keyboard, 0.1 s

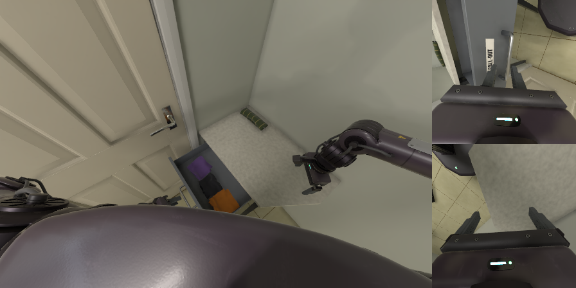R 356 578 204, 0 100 0, 6 0 100, 110. L -204 793 156, 59 68 43, -55 73 -40, 32. Base. Head 9 57. Camera 1531, 0 84 54, 100 0 0

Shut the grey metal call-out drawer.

L> d1 f7 w1
